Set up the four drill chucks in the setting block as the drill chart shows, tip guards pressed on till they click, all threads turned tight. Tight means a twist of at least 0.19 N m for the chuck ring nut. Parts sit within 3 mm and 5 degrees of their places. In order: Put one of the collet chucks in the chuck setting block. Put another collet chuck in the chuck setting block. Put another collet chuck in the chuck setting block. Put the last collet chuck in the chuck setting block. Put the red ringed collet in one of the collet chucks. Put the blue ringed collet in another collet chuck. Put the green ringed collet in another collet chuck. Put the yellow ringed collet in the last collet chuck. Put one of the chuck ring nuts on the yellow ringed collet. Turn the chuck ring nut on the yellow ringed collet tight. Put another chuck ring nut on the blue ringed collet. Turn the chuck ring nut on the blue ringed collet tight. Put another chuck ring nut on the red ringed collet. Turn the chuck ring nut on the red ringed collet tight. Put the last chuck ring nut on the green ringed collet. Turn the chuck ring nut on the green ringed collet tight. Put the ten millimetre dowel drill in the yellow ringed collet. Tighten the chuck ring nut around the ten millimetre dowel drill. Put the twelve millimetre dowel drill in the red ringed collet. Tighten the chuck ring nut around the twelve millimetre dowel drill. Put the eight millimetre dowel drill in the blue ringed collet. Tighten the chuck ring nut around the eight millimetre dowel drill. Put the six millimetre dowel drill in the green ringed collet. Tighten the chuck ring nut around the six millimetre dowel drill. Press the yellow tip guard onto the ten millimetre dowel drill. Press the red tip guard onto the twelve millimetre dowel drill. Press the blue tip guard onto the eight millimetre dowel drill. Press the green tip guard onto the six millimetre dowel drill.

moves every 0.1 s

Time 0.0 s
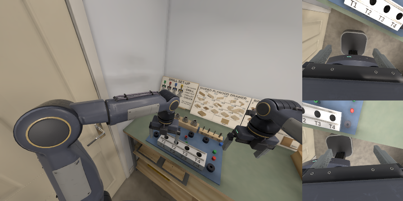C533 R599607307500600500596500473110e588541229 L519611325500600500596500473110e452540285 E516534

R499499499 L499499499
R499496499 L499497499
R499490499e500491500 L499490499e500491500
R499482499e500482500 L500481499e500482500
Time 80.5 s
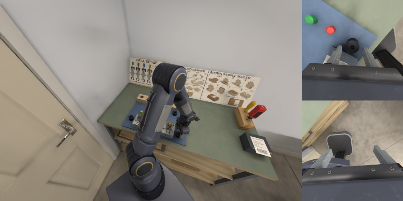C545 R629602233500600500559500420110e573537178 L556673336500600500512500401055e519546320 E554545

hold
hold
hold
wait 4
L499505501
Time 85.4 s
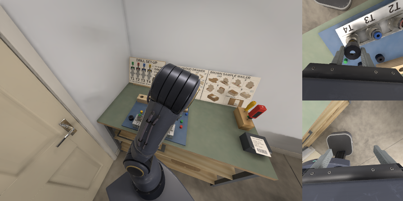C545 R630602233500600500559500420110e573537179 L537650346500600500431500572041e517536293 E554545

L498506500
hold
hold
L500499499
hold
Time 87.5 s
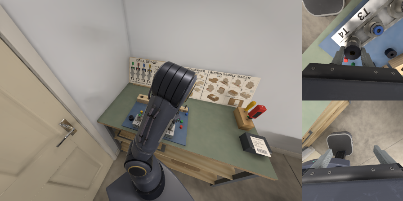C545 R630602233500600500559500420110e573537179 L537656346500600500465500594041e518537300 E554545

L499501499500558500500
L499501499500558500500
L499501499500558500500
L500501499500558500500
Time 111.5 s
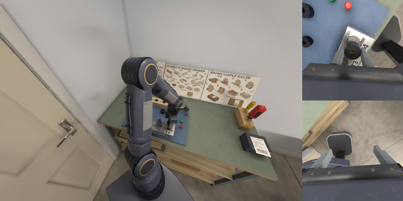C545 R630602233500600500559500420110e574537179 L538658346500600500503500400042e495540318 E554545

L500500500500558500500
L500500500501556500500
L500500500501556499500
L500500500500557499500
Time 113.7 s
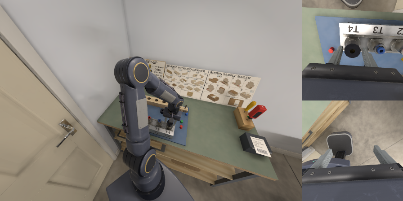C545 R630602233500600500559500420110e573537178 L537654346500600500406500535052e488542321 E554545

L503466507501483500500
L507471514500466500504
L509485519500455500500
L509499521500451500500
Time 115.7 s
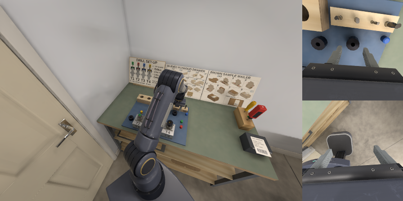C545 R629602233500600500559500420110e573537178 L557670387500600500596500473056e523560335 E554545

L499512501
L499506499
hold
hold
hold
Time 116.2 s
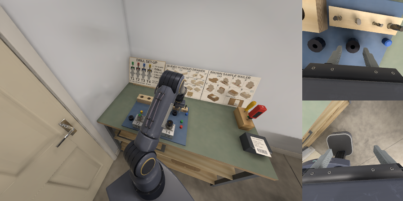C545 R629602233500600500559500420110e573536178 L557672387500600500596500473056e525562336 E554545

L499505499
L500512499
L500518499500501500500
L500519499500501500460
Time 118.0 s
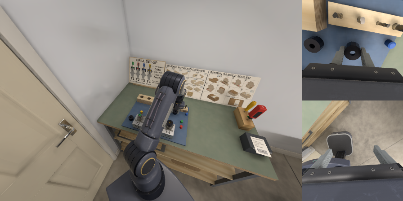C545 R629602233500600500559500420110e573536178 L556676386500600500597500477041e526563337 E554545

L483462484500463500500
L479469480500454500500
L477476479500450500500
L476482479500449500500
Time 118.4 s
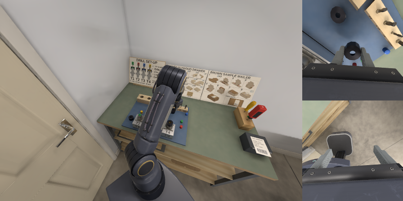C545 R629602233500600500559500420110e573536178 L547662378500600500589500545041e522552326 E554545

L476483479500450500500
L477484479500450500500
L477483478500449500500
L476483478500449500500
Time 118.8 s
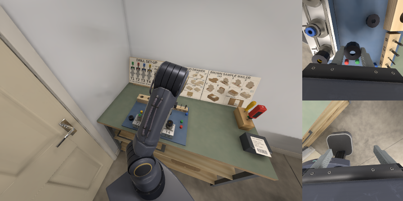C545 R629602233500600500559500420110e573536178 L537655369500600501535499594041e519544316 E554545

L476483479499450500500
L477484479499450500500
L476483479500449500500
L476483478500448500500e500490469
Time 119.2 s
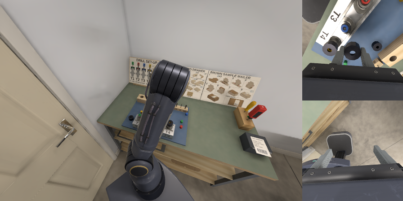C545 R630602233500600500559500420110e573537178 L529650361501600500473500596041e516538305 E554545

L476484478500449501500e505493469
L478492480499452501500e511497475
L480501482500457500500
L487510489500472500500
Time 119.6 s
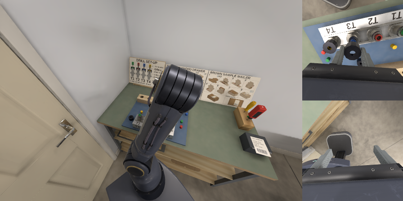C545 R630602233500600500559500420110e574537179 L519647353501600501415500552041e519537294 E554545

L494514495500488500500
L498512499
L498506500
L499501499500501500500
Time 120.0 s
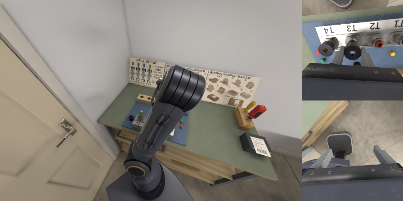C545 R630602233500600500559500420110e573537179 L519651352500600500412500548041e521538296 E554545

hold
hold
L499499500
hold
L499501500
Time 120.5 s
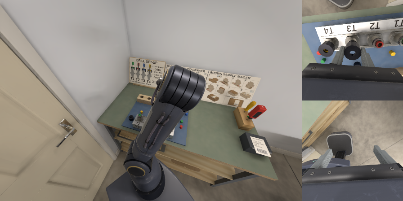C545 R630602233500600500559500420110e573537179 L519651352500600500413500549041e521538296 E554545

L500503500
L500506500
L499508500
L499508499
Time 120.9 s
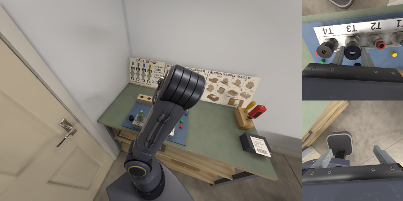C545 R630602233500600500559500420110e573537179 L519654352500600500413500549041e522539298 E554545

L499506499
L499504499
L499504500
L499503500
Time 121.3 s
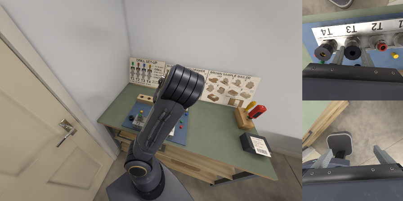C545 R630602233500600500559500420110e573537179 L519657352500600500413500549041e523540300 E554545

L499502500
hold
hold
hold
L500501499500523500500
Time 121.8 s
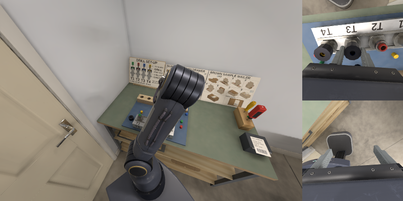C545 R630602233500600500559500420110e573537179 L519657353500600500414500551041e523540301 E554545

L500501499500546500500
L499501499500556500500
L499501499500557500500
L499501499500558500500
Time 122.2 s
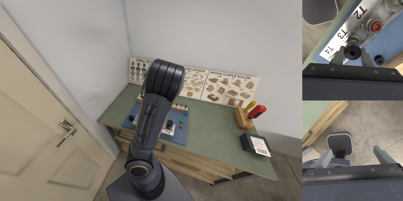C545 R630602233500600500559500420110e574537179 L519657353500600500477500597041e512537304 E554545

L499501499500557500500
L499501499500557500500
L499501499500559500500
L499501499500558500500
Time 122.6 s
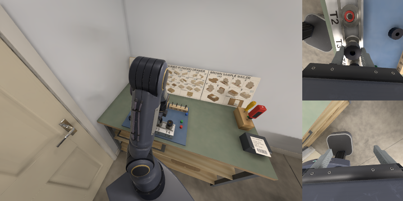C545 R630602233500600500559500420110e574537179 L519657352500600500547500589041e502536308 E554545

L499501499500558500500
L499501499500559500500
L499501499500558500500
L499501499500558500500
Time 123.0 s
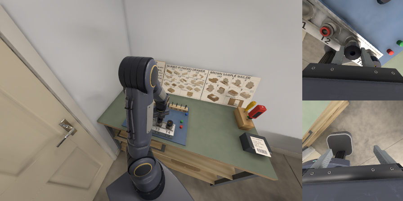C545 R630602233500600500559500420110e574537179 L519657352500600500597500526041e495537310 E554545

L499501499500558500500
L499501499500558500500
L499501499500558500500
L499501499500559500500
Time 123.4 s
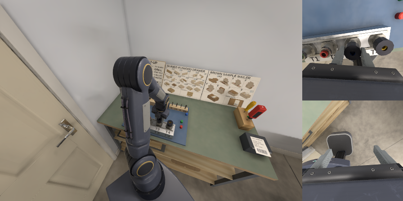C545 R630602233500600500559500420110e574537179 L519657352500600500579500438041e491537312 E554545

L499501499500559500500
L499501499500558500500
L499501499500558500500
L499501499500558500500
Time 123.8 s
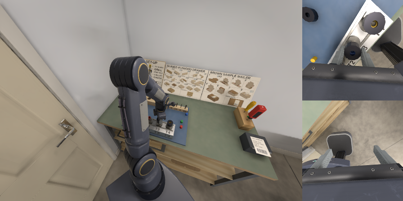C545 R630602233500600500559500420110e574537179 L519657352500600500508500400041e488538313 E554545

L499501499500558500500
L499501499500558500500
L499501499500558500500
L499501499500559500500
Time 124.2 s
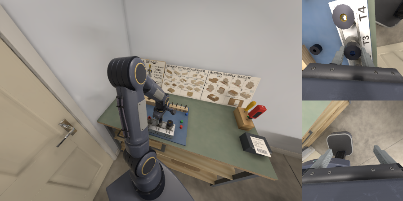C545 R630602233500600500559500420110e574537179 L519657352500600500432500426041e486538314 E554545

L499501499500559500500
L499501499500558500500
L499501499500553500510
L499501499500535500500
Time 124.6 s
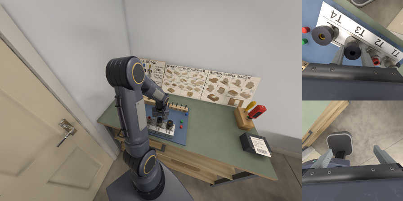C545 R630602233500600500559500420110e574537179 L519657352500600500400500495041e485539315 E554545

hold
hold
hold
hold
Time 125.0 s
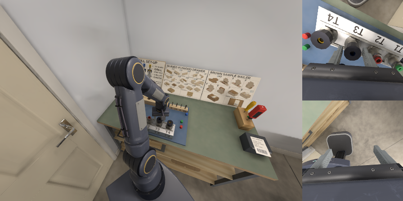C545 R630602233500600500559500420110e574537179 L519658352500600500400500500051e485539315 E554545

L499499500501497500500
L499499500501478500500
L499499499500458500500
L500499499500448500500
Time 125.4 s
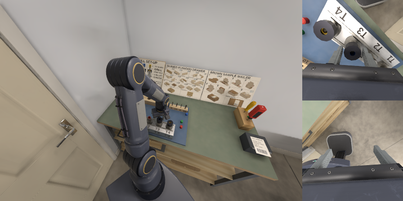C545 R630602233500600500559500420110e574537179 L519658352500600500408500461051e485539315 E554545

L499499499500445500500
L499499499500445500500
L499499499500446500500
L500500499500446500500
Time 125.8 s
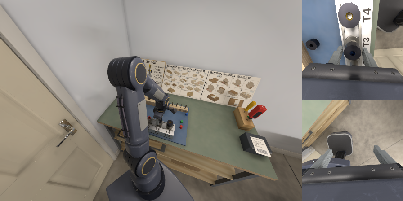C545 R630602233500600500559500420110e574537179 L519657352500600500463500407051e486538314 E554545

L500500499500445500500
L499499499500446500500e507498496
L499499500500446500500
L500499499500446500500
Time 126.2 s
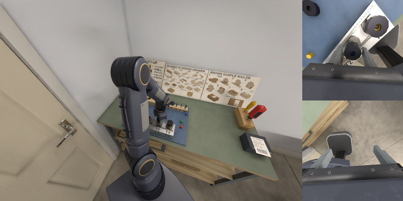C545 R630602233500600500559500420110e574537179 L519657352500600500530500404051e489538313 E554545

L499499499500445500500
L499499499500446500500
L499499500501445500500
L500499500501445500500
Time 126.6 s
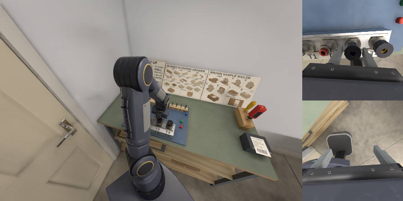C545 R630602233500600500559500420110e574537179 L519657353500600500593500463051e491537312 E554545

L499500499500446499500
L499500499500444499500
L499499499500445500500
L500499499500446500500e514499495
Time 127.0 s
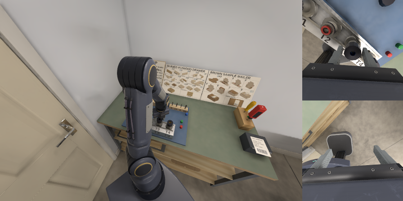C545 R630602233500600500559500420110e574537179 L519657352500600500595500532051e494537311 E554545

L500499499500446500500
L499499499500446500500
L499499499500446500500
L499500499500446500500
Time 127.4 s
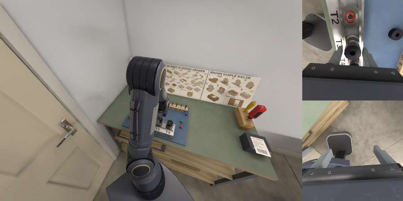C545 R630602233500600500559500420110e574537179 L519657352500600500535500594051e500536308 E554545

L499499500500444500500
L499499500500446500500
L499499499500446500500
L500500499501445500500
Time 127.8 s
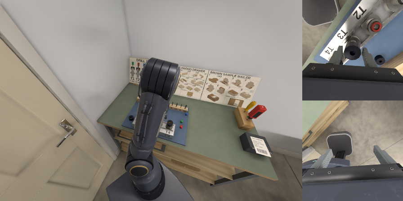C545 R630602233500600500559500420110e574537179 L519657352500600500459500591051e509537305 E554545

L500499499501446500500
L499499500500456500500
L499499500500468500460
L499500500500482500460
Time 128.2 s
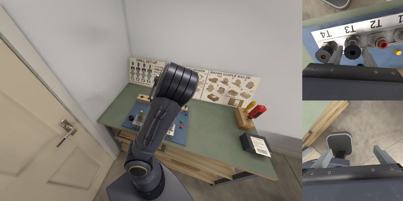C545 R630602233500600500559500420110e573537179 L519657353500600500415500553051e520539301 E554545

L499500499500492500460
hold
L499500499500500500460
L499499499500500500490
L499499499500500500490
L499499499500500500490
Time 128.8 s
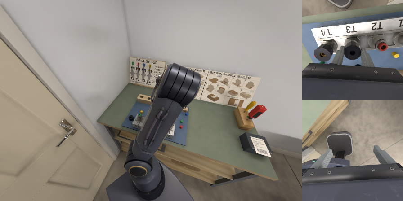C545 R630602233500600500559500420110e573537179 L519657352500600500413500550041e521539301 E554545

hold
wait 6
L499499499500523500500
L499500499500546500500
L498500499500556499500
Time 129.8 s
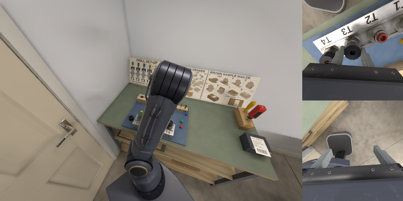C545 R630602233500600500559500420110e573537179 L519657352500600500433500575041e516538303 E554545

L498500499500557500500
L499500499500557500500
L499500499500557500500
L499500499500557500500
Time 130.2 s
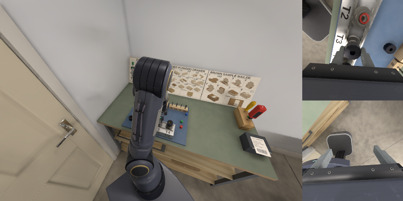C545 R630602233500600500559500420110e573537179 L519657352500600500520500598041e505536306 E554545

L499500499500557500500
L499500499500556500500
L499500499500558500500
L499499499500557500500
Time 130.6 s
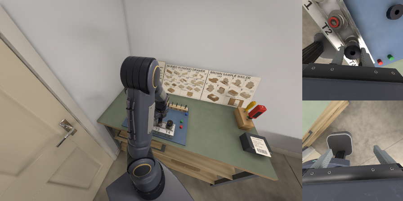C545 R630602233500600500559500420110e574537179 L519657352500600500585500552041e497536309 E554545

L499499499500556500500
L499499499500557500500
L499499499500558500500
L499499499500558500500
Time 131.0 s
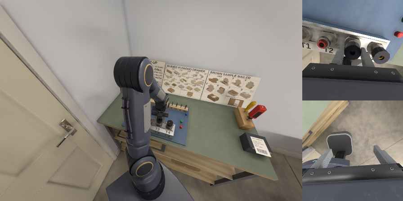C545 R630602233500600500559500420110e574537178 L519657352500600500596500472041e492537311 E554545

L499499499500556500500
L499499499500557500500
L499499499500557500500
L499499499500558500500
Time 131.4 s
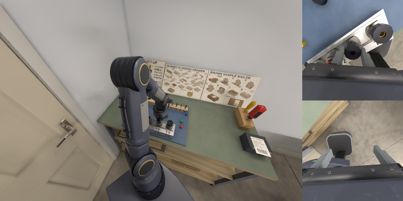C545 R630602233500600500559500420110e574537178 L519657352500600500546500411041e489537312 E554545

L499499499500558500500
L499499499500558500500
L499499499500556500500
L499499499500557500500
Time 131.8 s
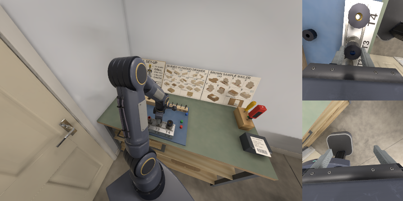C545 R630602233500600500559500420110e574537178 L519657352500600500465500406041e487538314 E554545

L499499499501558500500
L499499499501557500500
L499500499500558500500
L499500499500557500500
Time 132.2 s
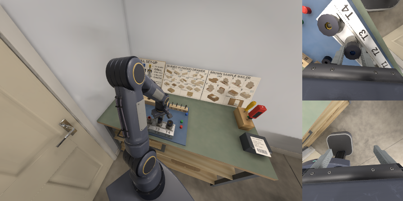C545 R630602233500600500559500420110e574537179 L519657352500600500407500462041e485539314 E554545

L499500499500554500510
L499499499500534500500
hold
hold
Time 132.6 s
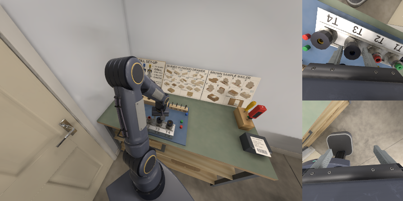C545 R630602233500600500559500420110e574537179 L519657352500600500400500502051e484539315 E554545

L500500500500496500500
L500500500500478500500
L500500499501458500500
L500499499501447500500
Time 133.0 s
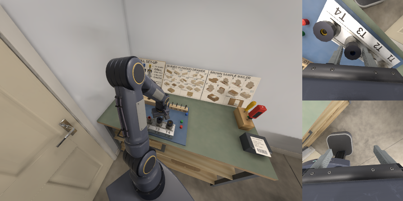C545 R630602233500600500559500420110e574537179 L519657352500600500404500473051e485539315 E554545

L499499499500445500500
L499499499500445499500
L499499499500444500500
L499499499500446500500
